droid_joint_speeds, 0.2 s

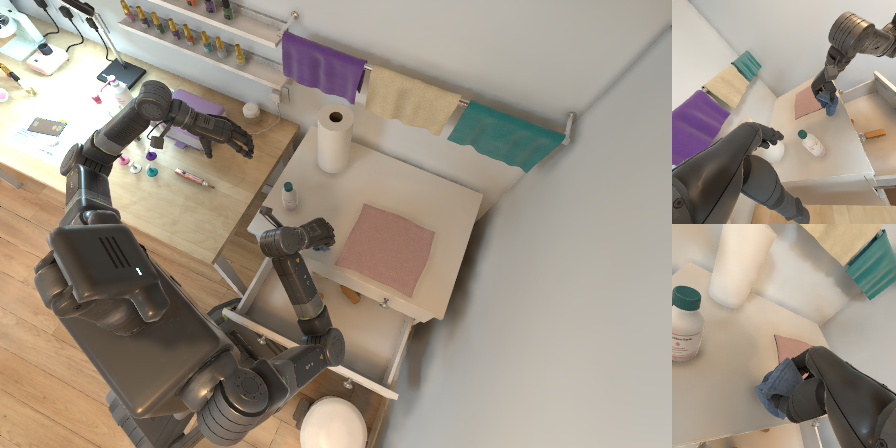R joints 37 8 -52 118 -5 -112 59, 429 -24 415, 10 0 -99, 98 -18 10, 10, tips 16 37 123, 21 62 125, 4 61 125, -13 56 122, -28 58 109. L joints 27 63 2 122 93 -81 -12, 391 280 566, 11 -14 -98, -63 75 -18, 96, tips 15 12 123, 21 -106 124, 4 -106 125, -13 -107 122, -28 -104 102. Torso joints 292. Base. Camera 148 -302 1397, 33 25 -91, 69 -73 5

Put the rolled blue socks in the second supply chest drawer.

[-0.12, 0.08, -0.02, 0.26, 0.07, -0.03, -0.06, 0.99, 0.000, 0.000, 0.000, 0.000, 0.000, 0.000, 0.000, 0.000, 0.000, 0.000, 0.000, 0.000, 0.000, 0.000, 0.000, 0.00, 0.00, 0.00, 0.00, 0.00, 0.00, 0.00, 0.00, 0.000, 0.000, 0.000, 0.000, 0.000, 0.000, 0.000, 0.000, 0.000, 0.000, 0.000, 0.000, 0.000, 0.000, 0.000, 0.000, 0.000, 0.000, 0.00]
